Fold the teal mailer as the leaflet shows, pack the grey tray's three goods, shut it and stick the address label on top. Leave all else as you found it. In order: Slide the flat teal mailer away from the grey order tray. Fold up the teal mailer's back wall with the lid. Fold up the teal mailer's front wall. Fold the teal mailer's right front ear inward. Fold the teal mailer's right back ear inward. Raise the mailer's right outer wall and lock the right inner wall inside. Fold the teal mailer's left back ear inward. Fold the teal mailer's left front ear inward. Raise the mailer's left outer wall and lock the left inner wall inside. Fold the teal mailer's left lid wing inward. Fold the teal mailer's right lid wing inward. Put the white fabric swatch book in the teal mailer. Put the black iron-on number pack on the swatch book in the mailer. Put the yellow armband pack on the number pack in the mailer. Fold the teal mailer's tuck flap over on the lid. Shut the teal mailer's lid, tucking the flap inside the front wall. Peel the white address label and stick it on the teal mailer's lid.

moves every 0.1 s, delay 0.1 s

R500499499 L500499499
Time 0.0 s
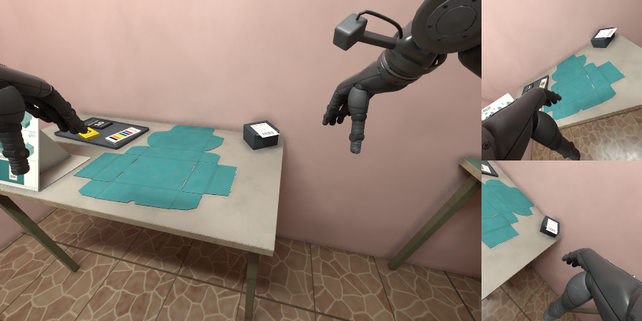C536 R554543338500600500497500600096t515488623i521606624m504606625r487607622l472604602e614533277 L429538317500600500503500400096t515512623i521394624m504394625r487393622l472396602e377531250 E498522

B501503499
B502511495
B504523489
B506535483
R495498499 B509545478
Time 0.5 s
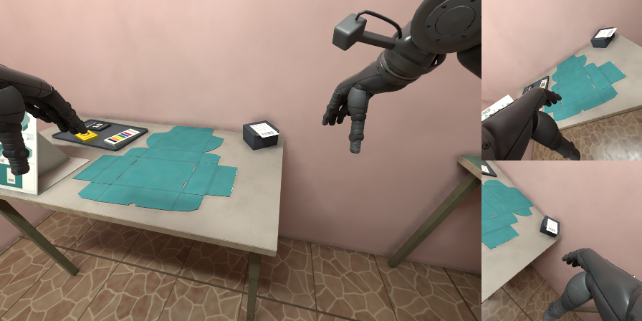C536 R554543338499600500497500600096t515488623i521606624m504606625r487607622l472604602e614533278 L429538317500600500503500400096t515512623i521394624m504394625r487393622l472396602e376531249 E498522

B511554474
B512561471
B513565469
B514567468
B514567468
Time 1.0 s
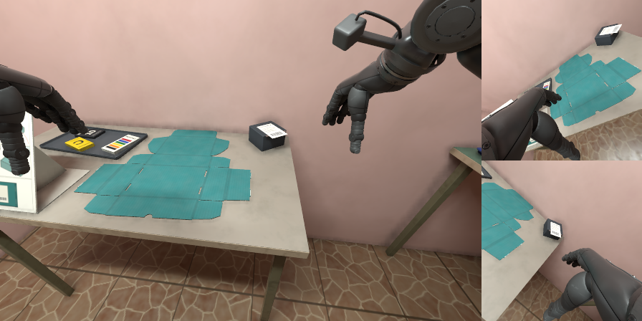C536 R554543338500600500497500600096t515488623i521606624m504606625r487607622l472604602e616533278 L429538317500600500503500400096t515512623i521394624m504394625r487393622l472396602e379531248 E498522

B513566468
L500499499 B512561471
B511556473
B510547477
B507538481
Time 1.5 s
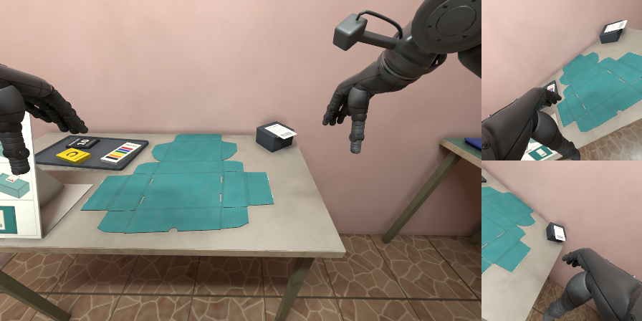C536 R554543338500600500497500600096t515488623i521606624m504606625r487607622l472604602e617533278 L429538317501600500503500400096t515512623i521394624m504394625r487393622l472396602e380531248 E498522

B505527487
B503515493
hold
hold
hold
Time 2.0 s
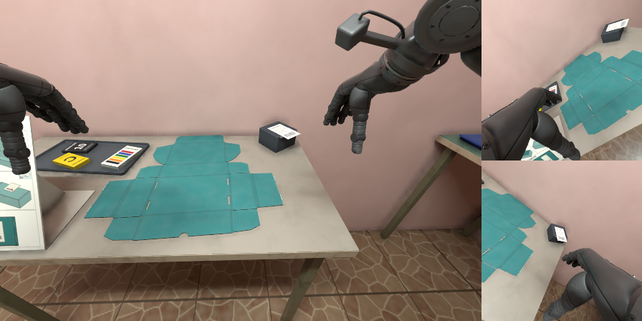C536 R555543338500600500497500600096t515488623i521606624m504606625r487607622l472604602e615533277 L430538316500600500503500400096t515512623i521394624m504394625r487393622l472396602e377530250 E498522

hold
hold
hold
hold
hold
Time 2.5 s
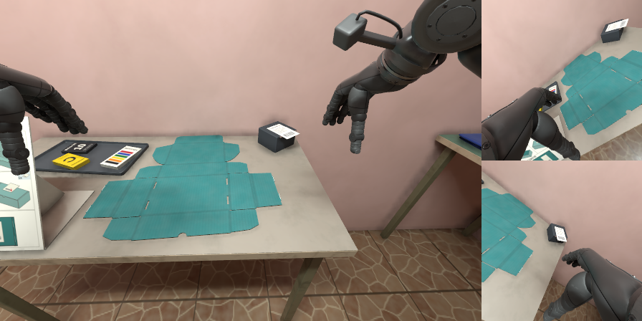C536 R554543338500600500497500600096t515488623i521606624m504606625r487607622l472604602e614533277 L429538317500600500503500400096t515512623i521394624m504394625r487393622l472396602e377531250 E498522

hold
R500494498e499498500 L501494498e501501504
R500486497501500500500e498493499 L500487497501500500500e502498506
R500477496e496484497 L500478496e503492507
R501471496e496476495 L500471496e505484505
R501468497e494474496 L501467497e507482508
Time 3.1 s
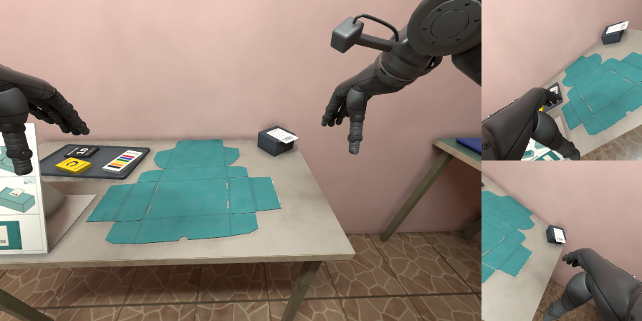C534 R554543340500600501497499600096t515488623i521606624m504606625r487607622l472604602e613535279 L429539319500600501503501400096t515512623i521394624m504394625r487393622l472396602e377534254 E498522

R501470499e494475496 L501469499e507482507
R500471500e495474495 L501471500e506481504
R500475500e496475494 L500476500e504481501
R501475500e497475494 L500475500e505481502
R501475500e497475495 L500475500e505481502
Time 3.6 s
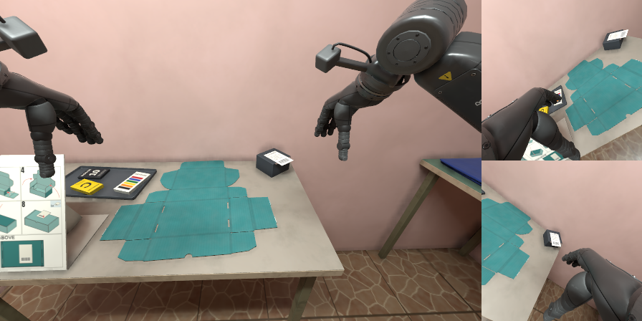C530 R554544349500600500497500600096t515488623i521606624m504606625r487607622l472604602e610537286 L429540327500600501503500400096t515512623i521394624m504394625r487393622l472396602e380540265 E498522

R500476500e497475495 L501475500e505481501
R500476500e496475496 L501476500e505481503
R500478500e497476496 L500477500e506483503
R501480501e498477496 L500480501e506486503
R501486501e499481496 L501486501e505490503
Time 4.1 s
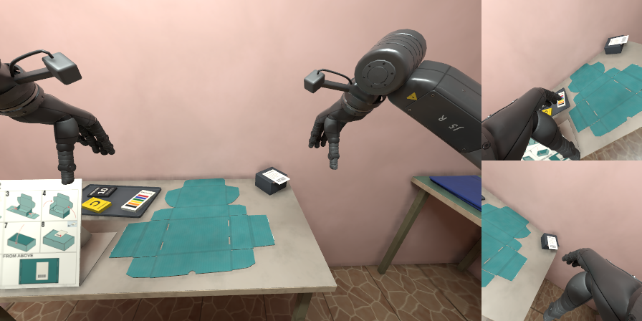C527 R553548357500600500497500600096t515488623i521606624m504606625r487607622l472604602e609540292 L428543336500600500503500400096t515512623i521394624m504394625r487393622l472396602e382546274 E498522

R500493501499500500500 L501493501499500500500e505497505
Le504502505
R500499499 L500499500
hold
hold
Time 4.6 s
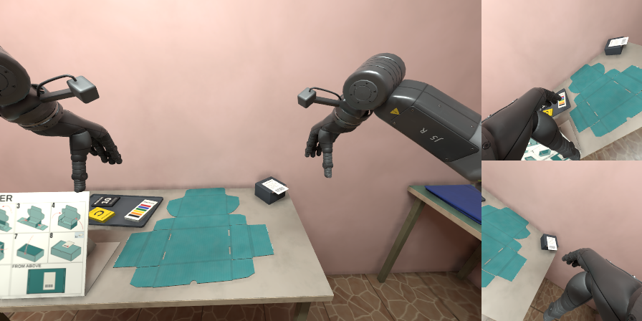C525 R553552362500600499497501600096t515488623i521606624m504606625r487607622l472604602e608542294 L428547340501600499503499400096t515512623i521394624m504394625r487393622l472396602e384552279 E498522

hold
E505507
E519529
E539559
E555583
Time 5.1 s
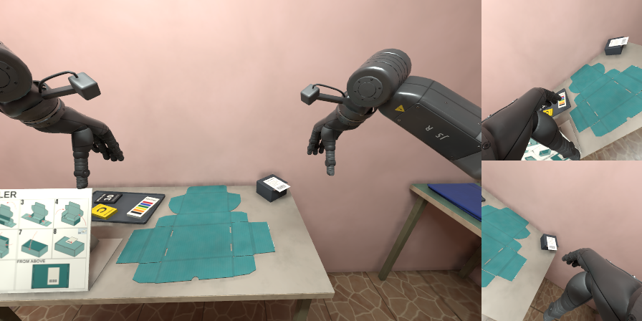C527 R556551360500600499499501600096t515488623i521606624m504606625r487607622l472604602e610541292 L430547341500600500501500400096t515512623i521394624m504394625r487393622l472396602e385551281 E499524

E558587
E545568
hold
hold
hold
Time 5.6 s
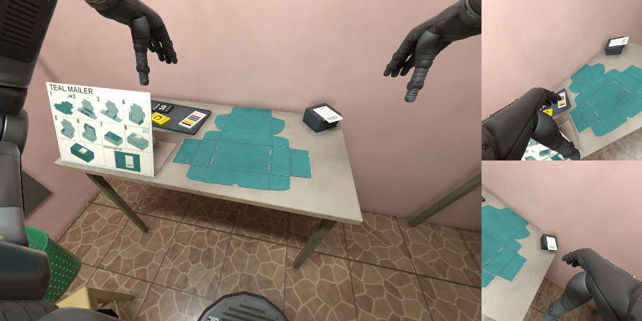C548 R586544347500600499523501597096t515488623i521606624m504606625r487607622l472604602e622534268 L460539359500600499477500403096t515512623i521394624m504394625r487393622l472396602e401544312 E513545

hold
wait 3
R500499499
R497501500501500502500
R491504502500500506500
R484508505500500511500
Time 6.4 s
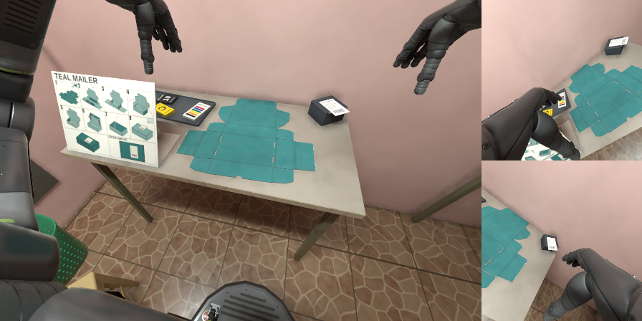C549 R587544346499600500524500597096t515488623i521606624m504606625r487607622l472604602e622534266 L462539360500600499476500403096t515512623i521394624m504394625r487393622l472396602e402544313 E514546

R476512507499501516500
R469515508499502522500e499512506
R463516509497503527500e498515507
R458515509496504532500e498515507
R453513509493506537500e497519508 L500498498
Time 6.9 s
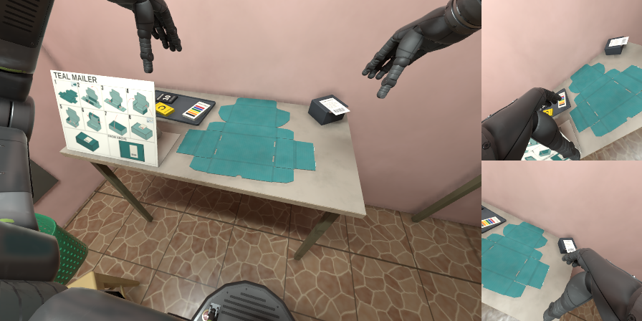C549 R572550350467594497525512596096t515488623i521606624m504606625r487607622l472604602e622538269 L462539359500600499476500403096t515512623i521394624m504394625r487393622l472396602e402543313 E514546

R449511509490508542500e497521508
R448507509487511547500e496525509
R450502511482513551500e496527508
R454496513477516555500e496530506
R462492517471518559500e494532507
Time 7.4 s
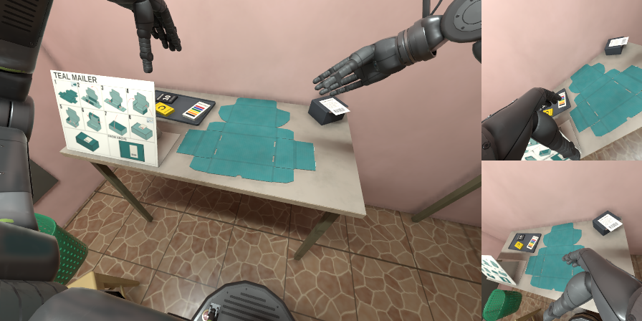C549 R546552355412546493518548586096t515488623i521606624m504606625r487607622l472604602e620548272 L461538359500600499476500403096t515512623i521394624m504394625r487393622l472396602e402543313 E514546

R474489522466521561500e494535505
R487491529460522564500e493537503
R502498536454523566500e492539502
R517509542449523569500e491540500
R528518543448522569500e491539498
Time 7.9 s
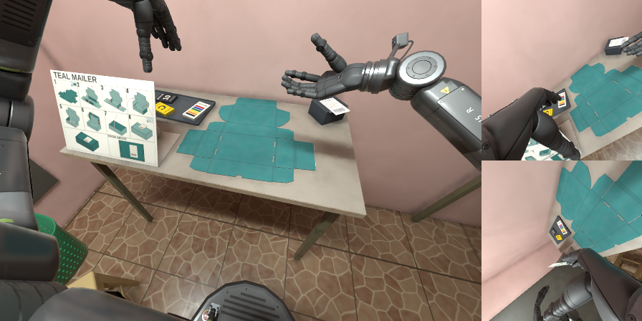C549 R538546370417453530467585541096t515488623i521606624m504606625r487607622l472604602e617564275 L462538359500600499476500403096t515512623i521394624m504394625r487393622l472396602e402543313 E514546

R532514537453520566500e493530496
R527494523464515556500e497514497
R519472509475511546500e502498498
R513463500480508538500e505489499
R510467496480507534500
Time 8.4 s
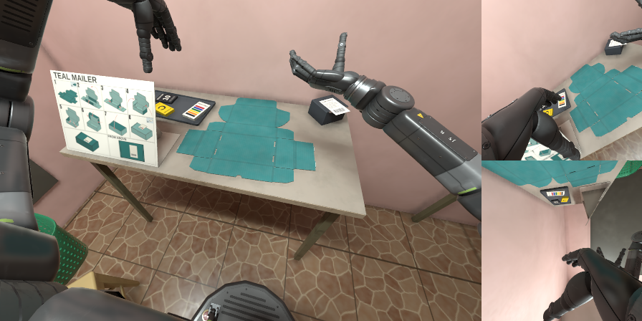C549 R553544385488442580409539514096t515488623i521606624m504606625r487607622l472604602e615575273 L461538359500600499476500403096t515512623i521394624m504394625r487393622l472396602e402543313 E514546

R507478494478505531500
R503488492475504529500e506486499
R500501491471504527500e504487500
R501518494466506529500
R506536500462510532500
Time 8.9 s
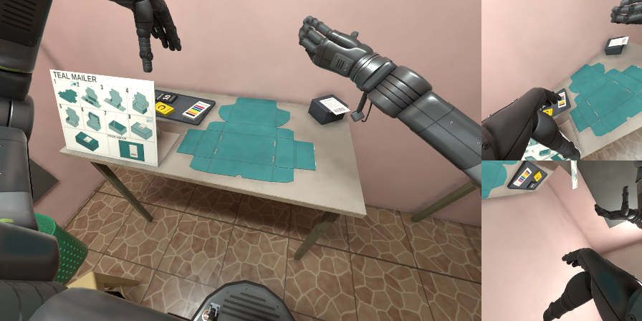C549 R556539383516481597401497516096t515488623i521606624m504606625r487607622l472604602e618568273 L461538359500600499476499403096t515512623i521394624m504394625r487393622l472396602e402543313 E514546

R511549505461514534500
R512555504462516534500
R511556500464518533500
R508554494467518530500
R506551489468518528500
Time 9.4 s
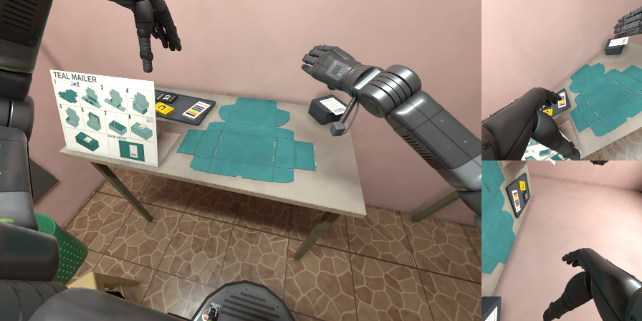C549 R561566384529551581421465550096t515488623i521606624m504606625r487607622l472604602e613574276 L462538359500600499476500403096t515512623i521394624m504394625r487393622l472396602e402543313 E514546

R505549485469517526500
R506547482470517525500
R508545480471517523500
R508541478473517521500
R507536479476515518500
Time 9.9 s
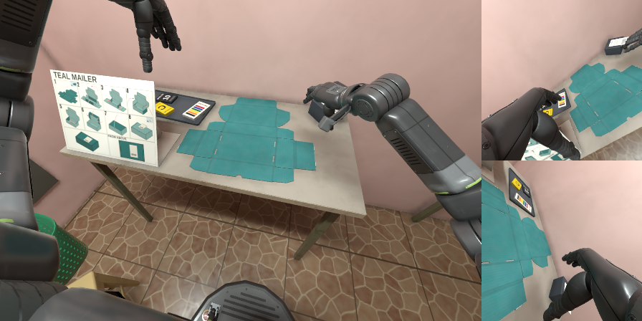C549 R563590375515591538454473585096t515488623i521606624m504606625r487607622l472604602e609581277 L462538359500600499476500403096t515512623i521394624m504394625r487393622l472396602e402543313 E514546

R505529480480512515500
R503522483484510511500
R502515487488507508500
R501509491492505505500
hold
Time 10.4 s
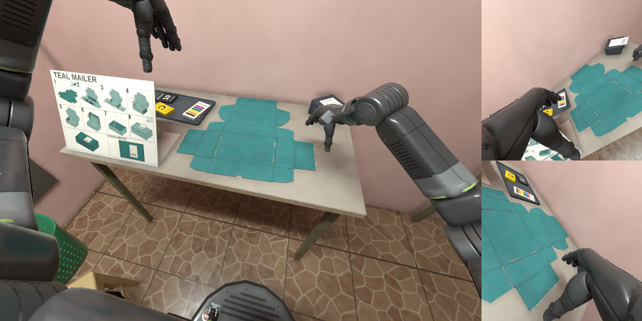C549 R564603366499600509474491596096t515488623i521606624m504606625r487607622l472604602e608585275 L461538359500600499476500403096t515512623i521394624m504394625r487393622l472396602e402543313 E514546

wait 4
R501498499
R501498498
hold
hold
hold
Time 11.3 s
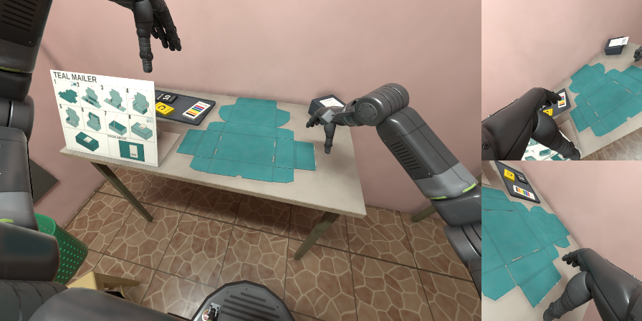C549 R564603365499600507475493597096t515488623i521606624m504606625r487607622l472604602e608585275 L462538359500600499476500403096t515512623i521394624m504394625r487393622l472396602e402543313 E514546

R500508512495506500500 L499517508500499500500e491503494
R500518526491512499500 L497535518499498501500e486510491
R499526536488515499500 L494549526498498501500
R500526535489514498500 L494549527498498500500
R501527530492510499500 L495548525499498500500
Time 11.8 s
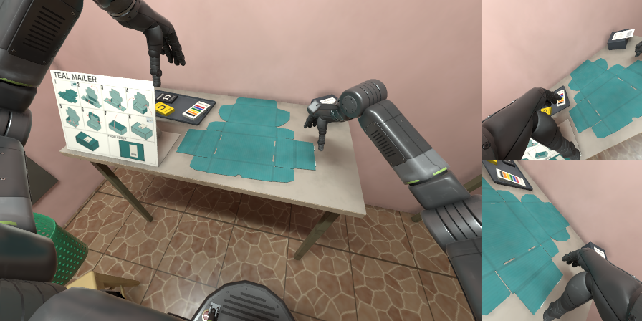C549 R564610374499600495489505599096t515488623i521606624m504606625r487607622l472604602e601583282 L460551366499600498478497403096t515512623i521394624m504394625r487393622l472396602e399546311 E514546

R503528526496507499500 L496548524499498500500
R504529522 L496547524499498501500
R505528519500502499500 L496548524499498501500
R503519512 L496548525499498500500
R502508505 L496549525498498500500
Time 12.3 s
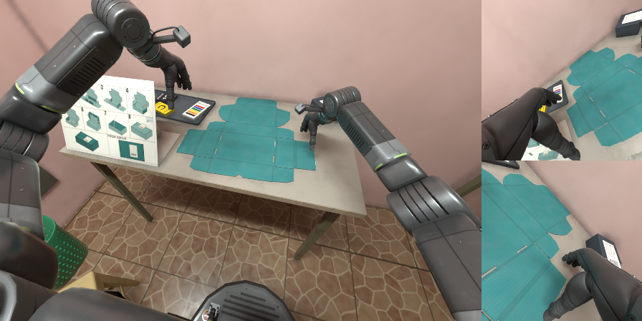C550 R565624385500599489498511599096t515488623i521606624m504606625r487607622l472604602e587580290 L458575378499600495481495402096t515512623i521394624m504394625r487393622l472396602e398556310 E514546

L495547525498498500500
L495548524499497501500
L496547524499497501500
L496548525499498501500
L496547525499498500500
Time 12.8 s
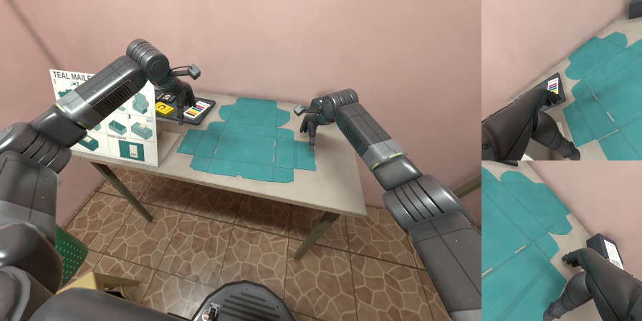C550 R566625386500599489498511599096t515488623i521606624m504606625r487607622l472604602e586580291 L455598391499600491485491402096t515512623i521394624m504394625r487393622l472396602e401564312 E514546

L497545524499498500500
L499540522
L501536521
L503531520
L504528517
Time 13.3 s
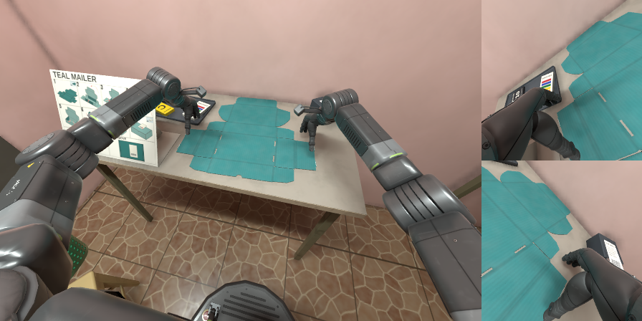C550 R566625386500599489498511599096t515488623i521606624m504606625r487607622l472604602e586580291 L454618402499599489487489401096t515512623i521394624m504394625r487393622l472396602e409572315 E514546

L503517511
hold
hold
hold
hold
